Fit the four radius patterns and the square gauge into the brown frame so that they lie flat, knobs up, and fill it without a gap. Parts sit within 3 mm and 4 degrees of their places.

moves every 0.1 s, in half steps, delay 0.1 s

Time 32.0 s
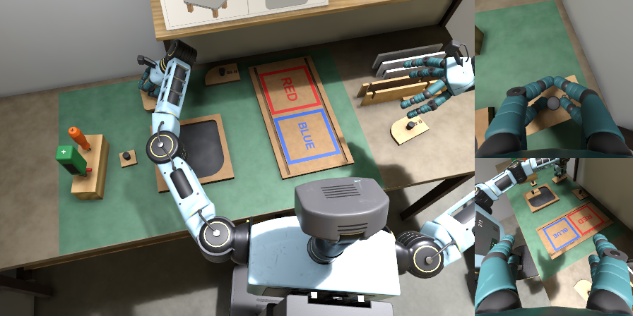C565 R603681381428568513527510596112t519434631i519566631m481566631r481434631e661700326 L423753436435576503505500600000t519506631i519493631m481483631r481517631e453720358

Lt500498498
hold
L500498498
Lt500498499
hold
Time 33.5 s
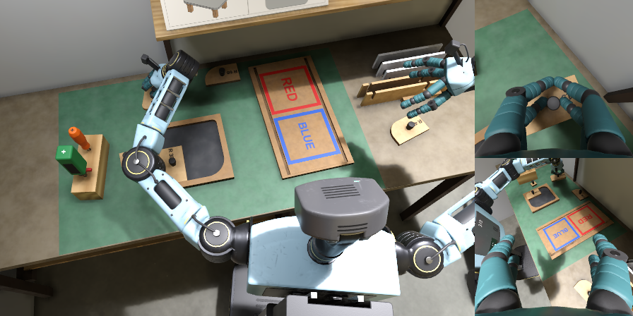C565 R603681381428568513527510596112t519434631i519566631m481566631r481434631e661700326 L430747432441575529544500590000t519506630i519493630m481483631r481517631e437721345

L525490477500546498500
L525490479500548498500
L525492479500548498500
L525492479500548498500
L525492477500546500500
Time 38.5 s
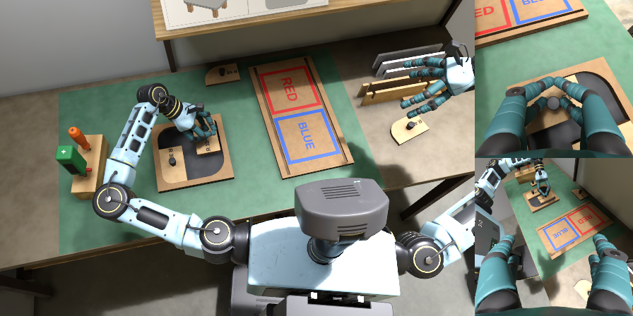C565 R603681381428568513527510596112t519434631i519566631m481566631r481434631e661700326 L477753392564577492488500401000t519506630i519493630m481482631r481517631e424722323

L508506499
L504506499
hold
L500502498
L500502498
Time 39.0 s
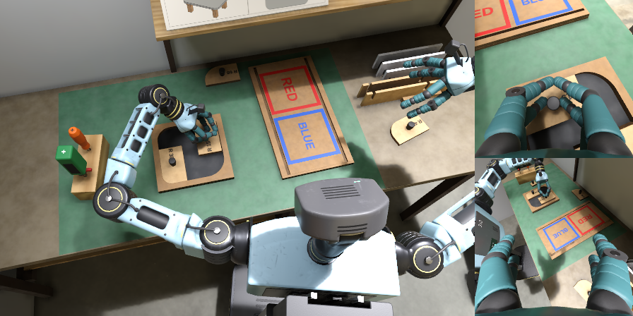C565 R603681381428568513527510596112t519434631i519566631m481566631r481434631e661700326 L478754392564576492487501401000t519506630i519493630m481482631r481517631e424722323

hold
hold
L502502498
L502504498
L502504500
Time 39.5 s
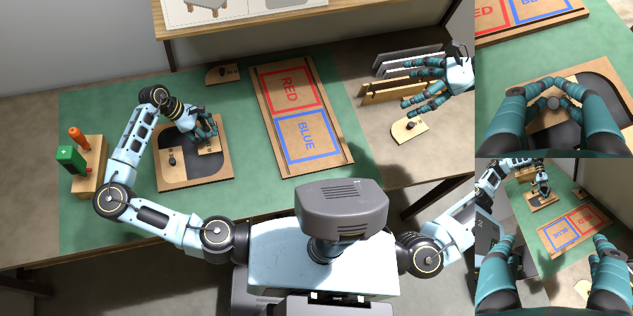C565 R603681381428568513527510596112t519434631i519566631m481566631r481434631e661700326 L478755392564576492487500401000t519506630i519493630m481482631r481517631e424722323

L502506502
L502506502
L502508502
L502506502
L502504502
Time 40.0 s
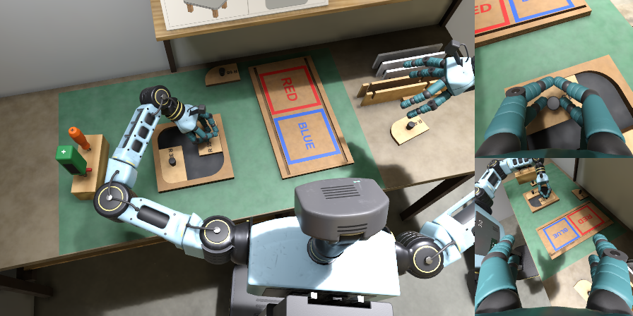C565 R603681381428568513527510596112t519434631i519566631m481566631r481434631e661700326 L478757393564576492487500401000t519506630i519493630m481482631r481517631e424723323

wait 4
Li500504499
hold
Li500503499
Lt500503500i500498500m500501499r500498499
Lt500512501i500488501m500497500r500502500
Lt500517501i500483501m500495500r500505500
Lm500494501r500505500
Li500491500m500496500
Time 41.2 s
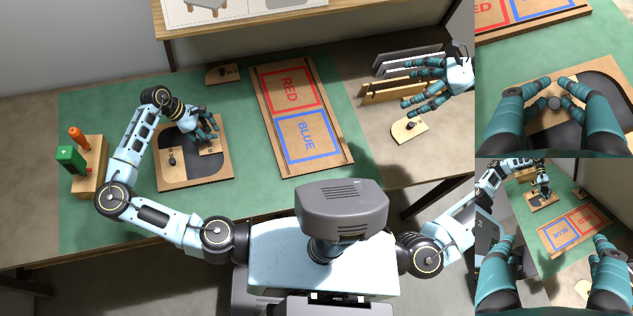C565 R603681381428568513527510596112t519434631i519566631m481566631r481434631e661700326 L478757393564576492487500401021t519519631i519482632m481480631r481520631e424723324

Lt500502500m500498500
hold
L500494498t500505500i500495500m500494500r500505500
L500482498r500505500
L500464498
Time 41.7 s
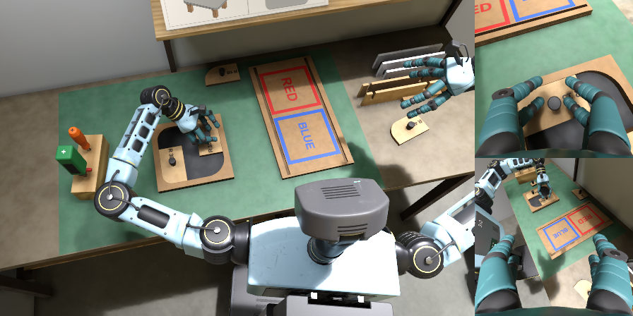C565 R603681381428568513527510596112t519434631i519566631m481566631r481434631e661700326 L478756393564576492487500401037t519527631i519474631m481474631r481526631e424723324

L501438496m500498500
L503414492
L504402481
L506402465
L507416445
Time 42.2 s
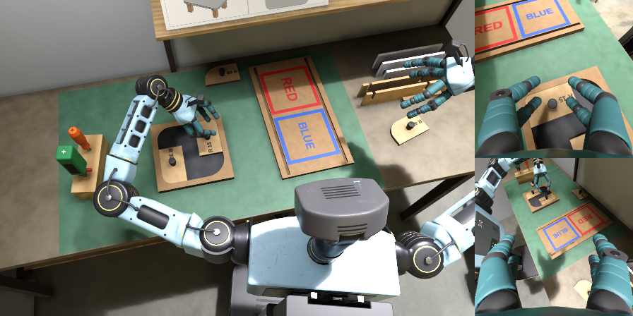C565 R603681381428568513527510596112t519434631i519566631m481566631r481434631e661700326 L479739391564576492487501401040t519528631i519472631m481472631r481528631e424720324

L509428430
L509448428
L508462436
L506476453
L504486469
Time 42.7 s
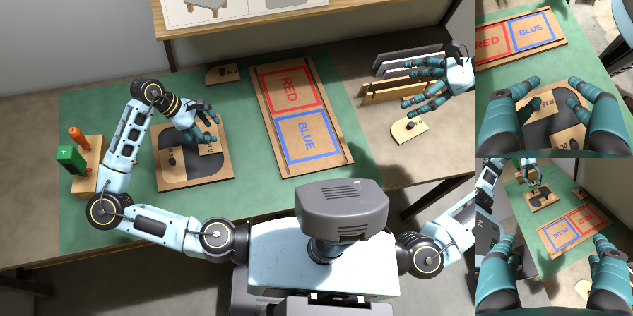C565 R603681381428568513527510596112t519434631i519566631m481566631r481434631e661700326 L480728378564576493488501401040t519528631i519472631m481472631r481528631e422718316

L504492481
hold
hold
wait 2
B500501503
B499503513
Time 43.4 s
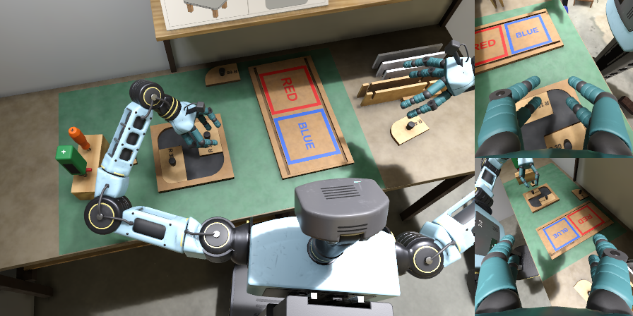C565 R603681381428568513527510596112t519434631i519566631m481566631r481434631e661700327 L481727375564576492487501401040t519528631i519472631m481472631r481528631e421718315

B498506526
B497510538
B496513549
B494515559
L498500498 B493516567
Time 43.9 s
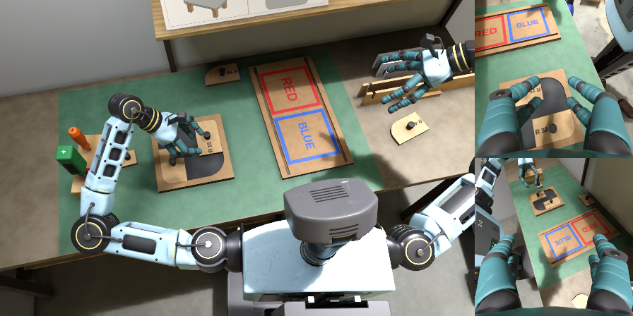C565 R585681387427568503514510598112t519434631i519566631m481566631r481434631e647700342 L464727365565576500500500400040t519528631i519472631m481472631r481528631e412718294

B493517572
B493518576
B493519578
B493519577
B493518573
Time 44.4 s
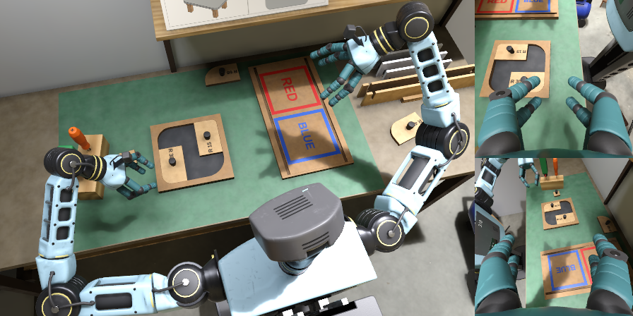C565 R544681389429568483486510599112t519434631i519566631m481566631r481434631e615700364 L433727335562576518527500404040t519528631i519472631m481472631r481528631e403718252

B494517567
B495515560
B496513551
B496510541
B497507528
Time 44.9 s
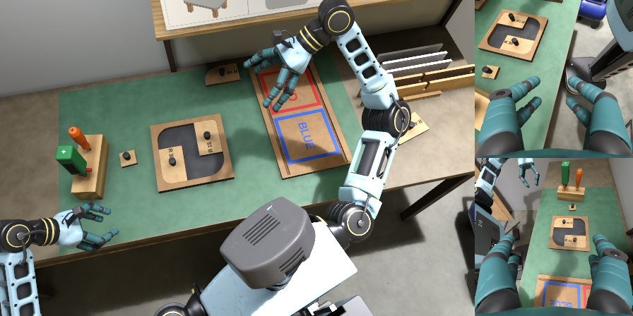C565 R510681383434568468465510593112t519434631i519566631m481566631r481434631e588700374 L415727306557576532548501412040t519528631i519472631m481472631r481528631e404718220

B499503515
hold
hold
hold
hold
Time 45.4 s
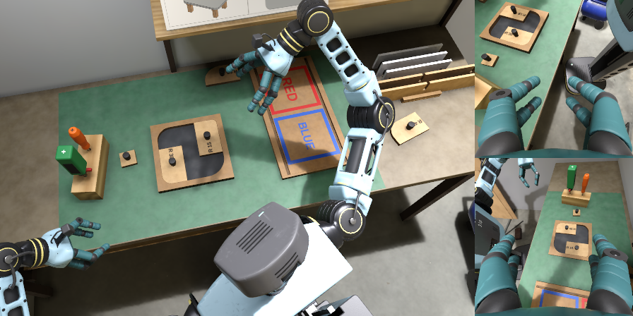C565 R505681382435568465461510592112t519434631i519566631m481566631r481434631e585700375 L413727301555576534552500414040t519528631i519472631m481472631r481528631e404718216

hold
hold
hold
R518506502500504500500t500506500i500494500m500494500r500506500
R539516503502508500500t500512500i500488500m500488500r500512500
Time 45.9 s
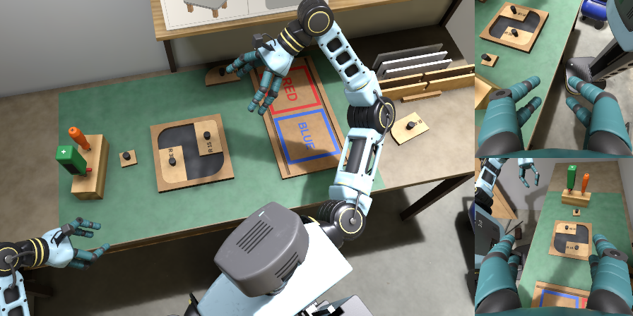C565 R505681381435568465461510592112t519434631i519566631m481566631r481434631e586700374 L413727300555576534552500414040t519528631i519472631m481472631r481528631e404718216

R572528509502516500500t500512500
R599540516502524498500t500511500i500489500m500489500r500511500
R617548517502528498500t500511500i500489500m500489500r500511500
R623552518504528498500t500511500i500489500m500489500r500511500
R623552518503528496500t500511500i500489500m500489500r500511500
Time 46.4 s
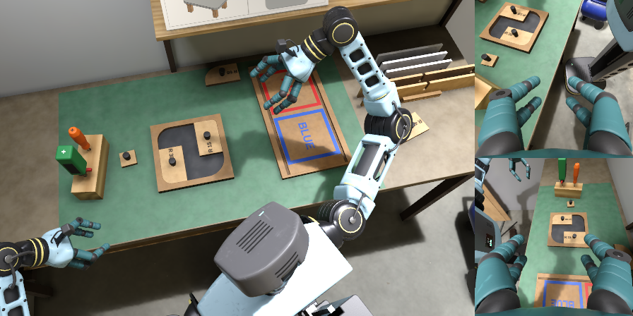C565 R523688384431568476476509597081t519452631i519549632m481549632r481451632e604709367 L413727300555576534552501414040t519528631i519472631m481472631r481528631e404718216

R621552519503528496500t500511500i500490500m500490500r500510500
R621552517503530496500t500511500i500489500m500489500r500511500
R621552517503530496500t500511500i500489500m500489500r500511500
R623552518501530496500t500505500i500489500m500489500r500511500
R621552519501528496500t500505499i500495499m500495499r500505499e549536423
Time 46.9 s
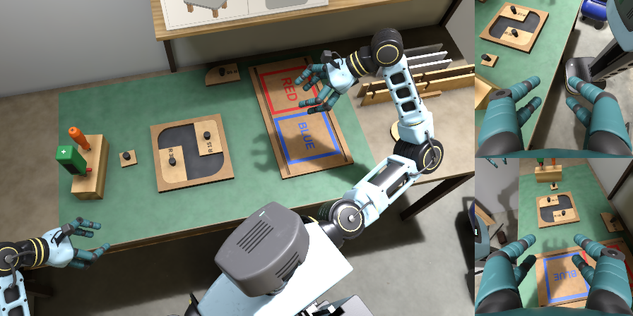C565 R549700389429570494498507600049t519469632i519534632m481534632r481466632e622718350 L413727300555576534551500414040t519528631i519472631m481472631r481528631e404718216

R621552519501528496500t500502499i500499499m500499499r500501499e539536426 Le499504504
R621554517501528494500t500507498i500493498m500493498r500507498e531534429
R621552517501530494500t500500501i500499500m500499500r500501500e526528434
R619554517503530494500t500504500i500492499m500492499r500508499
R619554519503530496500t500498501i500500501m500500501r500500501
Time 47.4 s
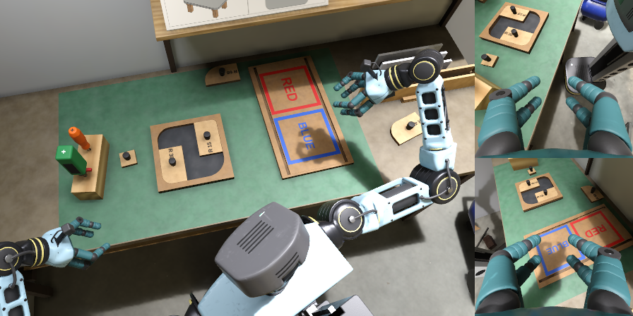C565 R576712394431571510520505598038t519473631i519528630m481528630r481472630e629726334 L413727300555576534551500414040t519528631i519472631m481472631r481528631e404718217

R619554519501530496500
R619552519501530494500
R619554519501530494500e505518463
R619554519501530494500i500501500m500501500r500499500
R619556519501530494500
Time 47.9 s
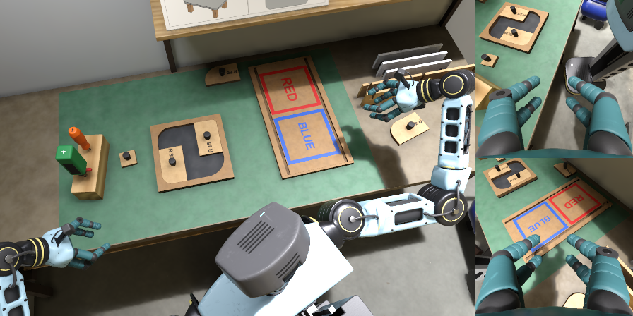C565 R602724399437573526541503591039t519472631i519527631m481527631r481473631e631730323 L413727300555576534552500414040t519528631i519472631m481472631r481528631e404718217

R619556519501530494500
R617558519501528494500
R613558518501528494500
R607560516501528494500
R591560515501524496500
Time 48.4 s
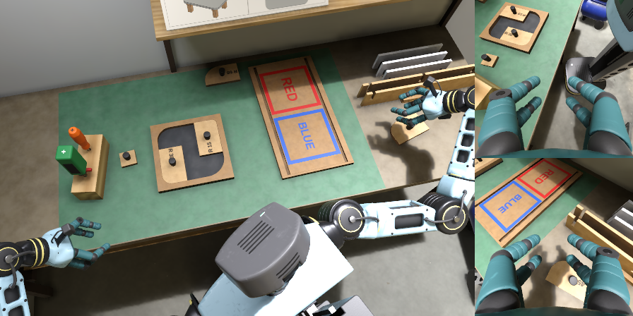C565 R628737403446575539560502580039t519472631i519528631m481528631r481472631e632731319 L413727300555576534552501414040t519528631i519472631m481472631r481528631e404718217

R568556511501518496500
R541546509
R519534506
R506518501500504498500
hold
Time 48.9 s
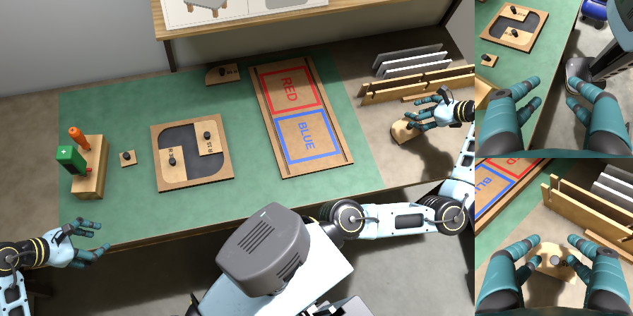C565 R639748406451575544567500574039t519472631i519528631m481528631r481472631e631732318 L413727300555576534552501414040t519528631i519472631m481472631r481528631e404718217

hold
hold
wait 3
R498498498
hold
hold
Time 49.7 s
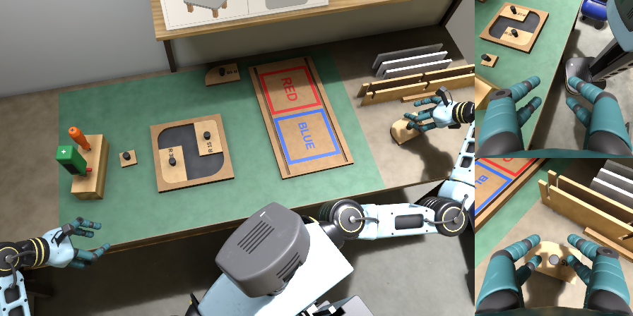C565 R639748406452576544568500573039t519472631i519528631m481528631r481472631e631732318 L413727300555576534552501414040t519528631i519472631m481472631r481528631e404718217

hold
R500514500t500501500i500499500m500499500r500501500
R500532500t500504499i500493499m500493499r500507499
R498546500t500505500i500495500m500495500r500505500
R498546500t500505500i500495500m500495500r500505500
R500536498t500504500i500496500m500496500r500504500
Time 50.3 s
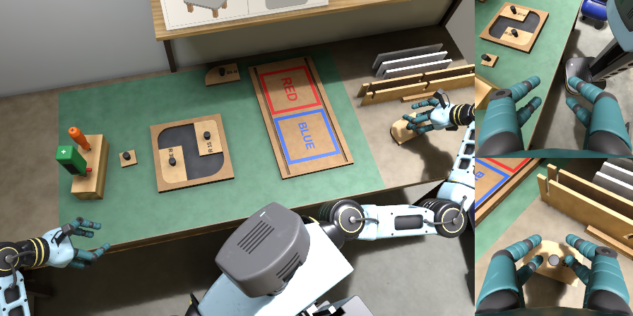C565 R639754406452576544568500573031t519476631i519524631m481524631r481476631e631734317 L413727300555576534552501414040t519528631i519472631m481472631r481528631e404718217

R502524498t500505500i500495500m500495500r500505500
Rt500505500i500495500m500495500r500505500
Rt500504500i500495500m500495500r500505500
Rt500505500i500495500m500495500r500505500
Rt500505500i500495500m500495500r500500501
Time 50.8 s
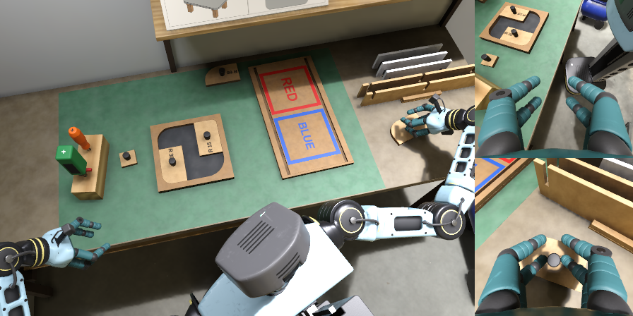C565 R639758406452575544568500573018t519483631i519517631m481518631r481482631e631735316 L413727300555576534552501414040t519528631i519472631m481472631r481528631e404718217

Ri500495500m500501500r500499500
Rt500505500i500495500m500501499
Rt500505500i500495500r500500499
Rt500505500i500495500
Rt500505500i500495500
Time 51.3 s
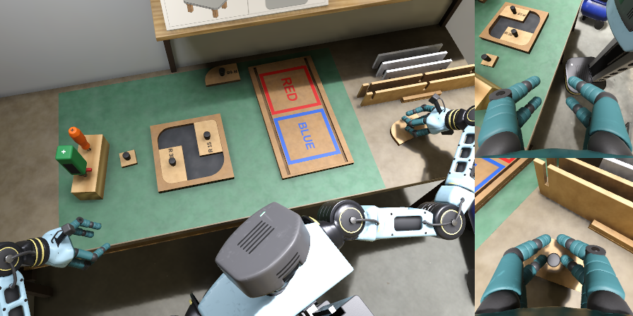C565 R639758406452576544568500573004t519490631i519510631m481518631r481481631e631735316 L413727300555576534552501414040t519528631i519472631m481472631r481528631e404718217

Rt500505500i500495500m500501500
Rt500501499i500498499m500498500r500503499
Rt500505497i500491496m500490497r500511497
Rt500506497i500490495m500489497r500512497
Ri500492496m500491497r500510497
Rt500502500i500496499m500496499r500505499
hold
Rt500502499i500497499
Ri500496498m500495499
hold
Rt500502499
R500492498
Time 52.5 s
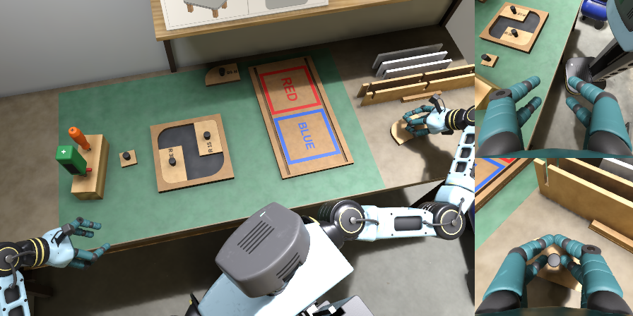C565 R639758406452576544568500573000t519494631i519507631m481517631r481483631e631735316 L413727300555576534552501414040t519528631i519472631m481472631r481528631e404718217

R500482498
R498464498i500497498
R498446498t500502499e502488514
R500434498
R500436500
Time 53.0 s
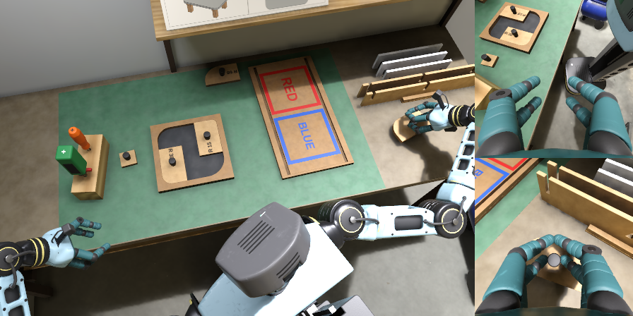C565 R639750406452576544568500573000t519494630i519507630m481517631r481483631e631733318 L413727300555576534552501414040t519528631i519472631m481472631r481528631e404718217

R500456500
R498478498
hold
hold
R500498498
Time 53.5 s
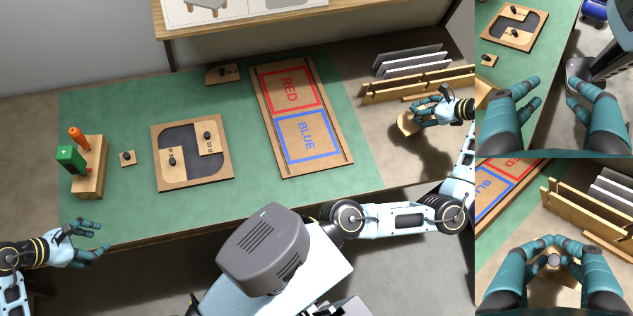C565 R639744406452576544568500573000t519494630i519507630m481517631r481483631e631731319 L413727300555576534552501414040t519528631i519472631m481472631r481528631e404718217

hold
hold
R490486497
R473474497
R439470496500502500500
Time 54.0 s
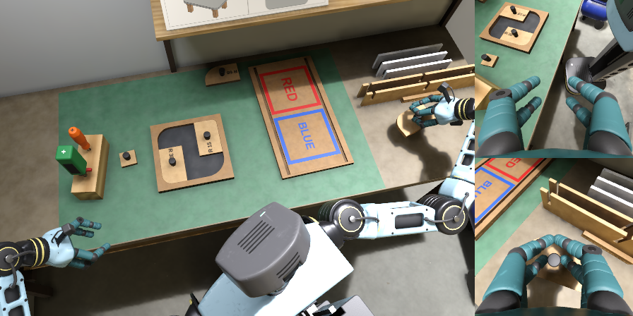C565 R638743406452576544568500573000t519494630i519507630m481517631r481483631e632731319 L413727300555576534552501414040t519528631i519472631m481472631r481528631e404718217

R404472494500504500500
R380480493498506500500
R370484491
R368490491498504502500e498514482
R366492491498504502500e498510488
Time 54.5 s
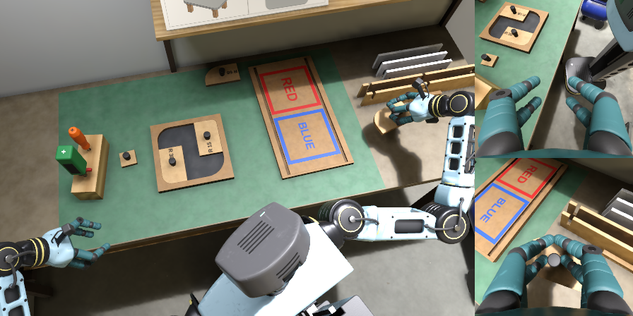C565 R614738405454576545571500571000t519494630i519507630m481517631r481483631e632733313 L413727300555576534552500414040t519528631i519472631m481472631r481528631e404718217

R366494491498506502500e499506496
R366494491498506502500e501500504
R366494491498506502500e502494514
R366494491498504502500e502488528
R366496493498504502500e501482540
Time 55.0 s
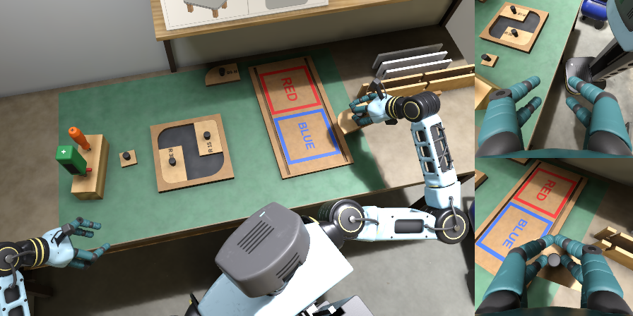C565 R585737403457577547574501567000t519494630i519507630m481517631r481483631e632732315 L413727300555576534552501414040t519528631i519472631m481472631r481528631e404718217

R366496493498504502500e500480550
R366498493498506502500
R366498491
R366498491498506502500
R366496491
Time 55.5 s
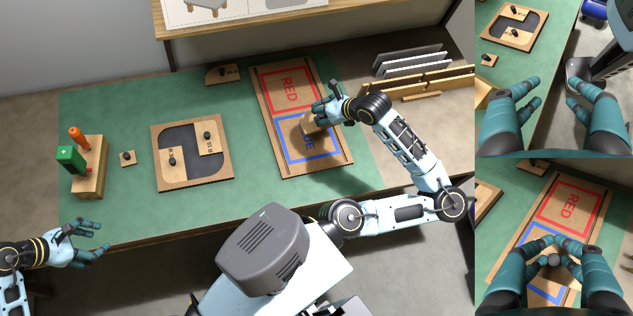C565 R555737402458578547577503564000t519494630i519507630m481517631r481483631e630726330 L413727300555576534552501414040t519528631i519472631m481472631r481528631e404718217

R366496491501506504500
R366498491501506504500
R366498491498506502500
R366498491498506502500
R366498491
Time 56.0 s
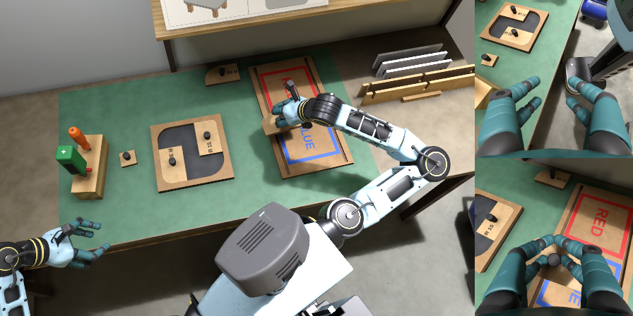C565 R526737401460578548580504560000t519494630i519507630m481517631r481483631e618719355 L413727300555576534552501414040t519528631i519472631m481472631r481528631e404718217

R366500491500506502500e391474605
R366500491500506502500
R366500493500506502500
R368500493500506502500
R368502493500506502500
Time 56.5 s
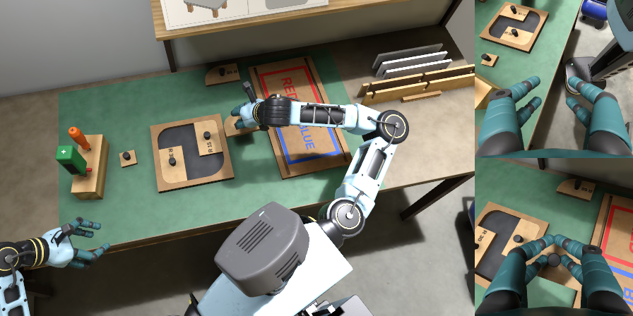C565 R497738399462579549582505556000t519494630i519507630m481517631r481483631e592714375 L413727300555576534552501414040t519528631i519472631m481472631r481528631e404718216

R366504491500506502500e364484542
R366506491501506504500e364484528
R366508491501506504500e367486515
R370510491501506504500e365490503
R372516492500506502500e374496494
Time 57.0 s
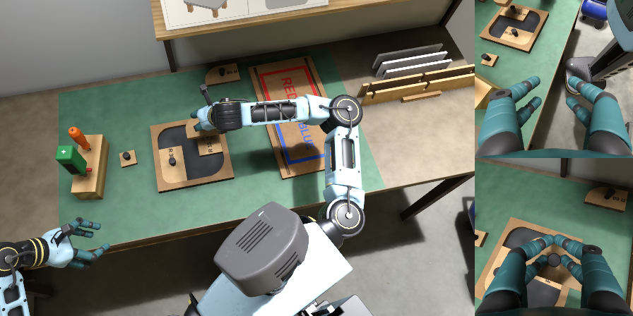C565 R468739398464579550585506552000t519494630i519507630m481517631r481483631e563711381 L413727300555576534552500414040t519528631i519472631m481472631r481528631e405718216

R380526493e383506487
R404540494500504502500e409514485
R435550496e436520488
R467546498
R488534498
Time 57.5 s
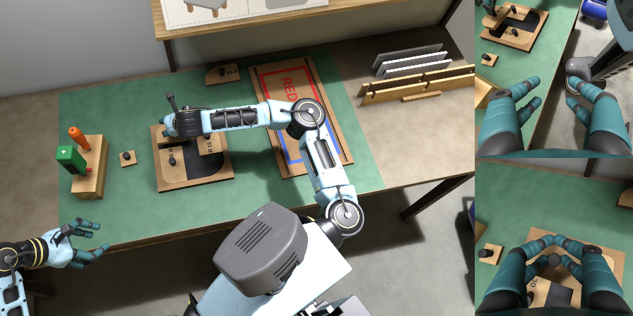C565 R449748397465579550587507550000t519494630i519507630m481517631r481483631e544713378 L413727300555576534552500414040t519528631i519472631m481472631r481528631e405718216

R498520500
hold
hold
hold
hold
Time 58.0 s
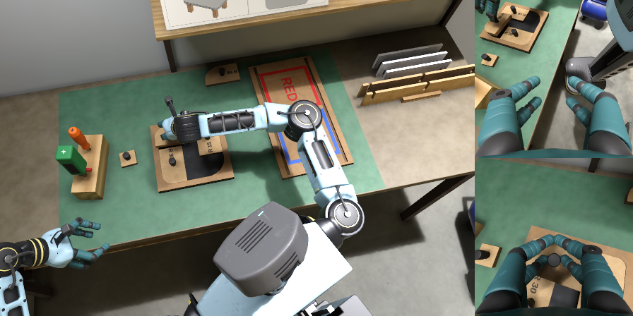C565 R448751397464579550586507550000t519494630i519507630m481517631r481483631e544714378 L413727300555576534552500414040t519528631i519472631m481472631r481528631e405718216

hold
R504498499
R506498499
hold
hold
hold
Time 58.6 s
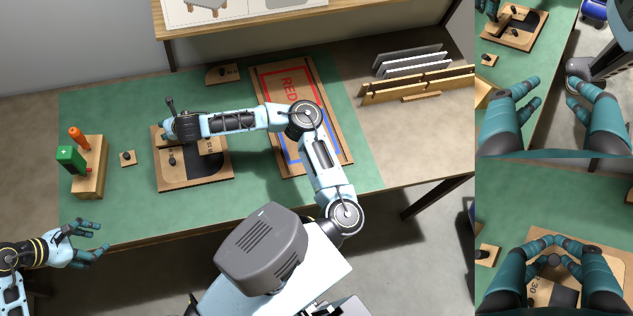C565 R449750397464579550586507550000t519494630i519507630m481517631r481483631e544714378 L413727300555576534552500414040t519528631i519472631m481472631r481528631e405718216

R506502501498500502500
R508504503t500501499
R506510503499500504500
R504512501
R504512501
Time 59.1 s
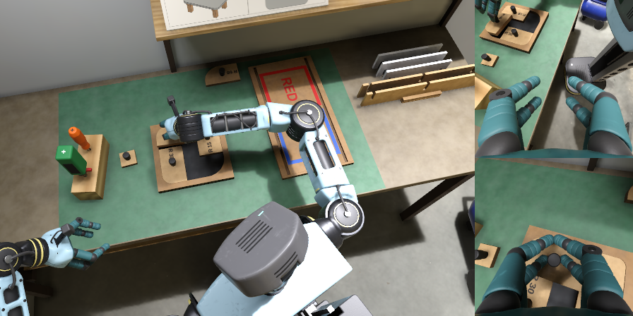C565 R449752397463578550586509550000t519493630i519507630m481517631r481483631e546715379 L413727300555576534552501414040t519528631i519472631m481472631r481528631e405718216

hold
R506502503
R507500505
R506502503502500500500t500502500
R504502501504500498500
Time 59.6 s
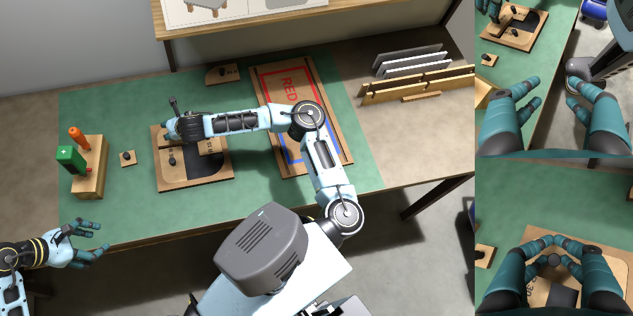C565 R450753398463578550586509550000t519493630i519507630m481517631r481483631e547716379 L413727300555576534552500414040t519528631i519472631m481472631r481528631e405718216

R504504498508500497500
R501506496512500496500t500502499
R501508494514500496500
R499510492512500496500
R499510494508500497500
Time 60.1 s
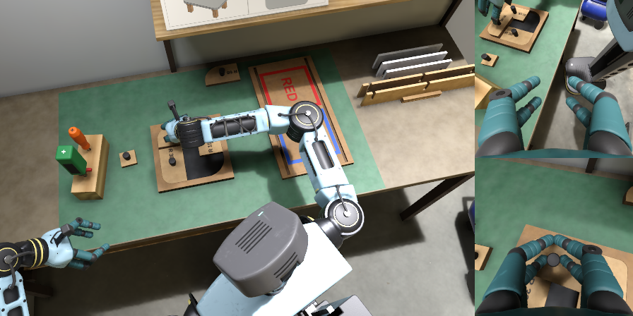C565 R450755398465575556586503550000t519494630i519507630m481516631r481482631e545716379 L413727300555576534552500414040t519528631i519472631m481472631r481528631e405718216

R499508496
hold
R502500500
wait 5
Rt500498500i500501500m500498499r500503499
Rt500490501i500509501m500502500r500499499
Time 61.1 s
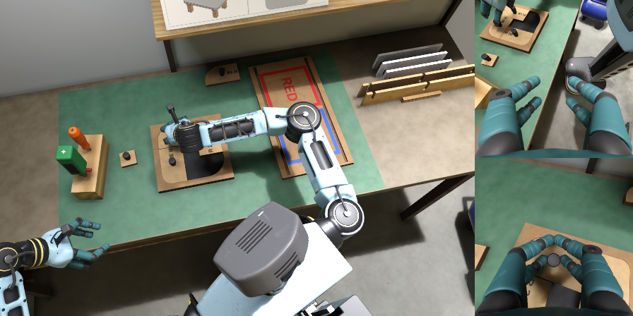C565 R449756397466575557586502550000t519493630i519507630m481517631r481482631e544717378 L413727300555576534552501414040t519528631i519472631m481472631r481528631e405718216

Rt500484501i500515501m500505500r500495500
Ri500515501m500505500
Rr500496500
Ri500504500
hold
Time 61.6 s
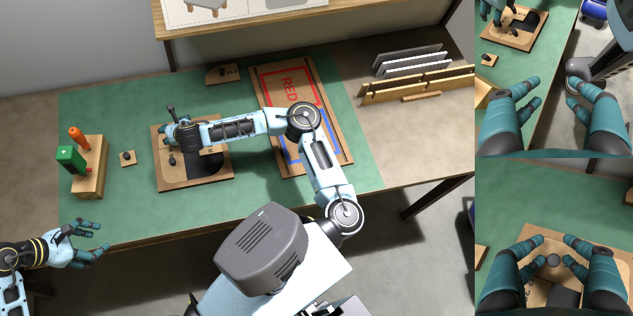C565 R449756397466575557586502550029t519477631i519522631m481522631r481477631e544717378 L413727300555576534552501414040t519528631i519472631m481472631r481528631e405718216

R502498500t500496500i500504500m500505500r500496500
R502482500t500495500i500506500m500506500r500495500
R504462501r500495500e500480498
R514436518502506500500e504468498
R525420539502514500500e508462497
R541430569502524502500e516470500
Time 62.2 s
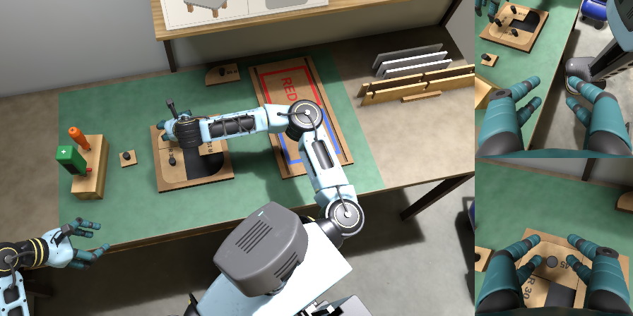C565 R451747400467574558588501548039t519472631i519528631m481528631r481472631e545712378 L413727300555576534552500414040t519528631i519472631m481472631r481528631e405718216

R556454594502532502500
R564480609502536500500
R569496614504538499500
R567506614504540499500
R569510614504540499500e502504502
